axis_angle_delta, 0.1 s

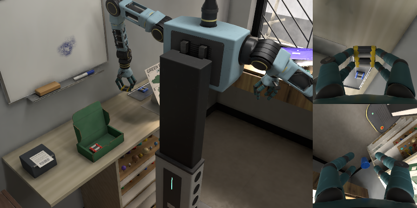R 412 -164 1052, 0 21 -98, -72 68 15, 45, tips 19 -31 131, 19 31 131, -19 30 131, -19 -31 131. L 121 555 979, 0 0 -100, -31 95 0, 45, tips 19 30 130, 19 -31 131, -19 -31 131, -19 31 131. Base. Camera -970 -547 1865, 65 52 -55, 62 -78 0

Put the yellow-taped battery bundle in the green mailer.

right position: 0.0 0.0 0.0; gripper: 4.5; thumb: 0.0 0.0 0.0; index: 0.0 0.0 0.0; ring: 0.0 0.0 0.0
left position: -2.9 -1.5 -0.1; rotation: -0.04 0.01 1.00 12.0; gripper: 3.1; thumb: 0.0 -1.5 -0.3; index: 0.0 2.4 -0.7; middle: 0.0 2.4 -0.7; ring: 0.0 -2.4 -0.7
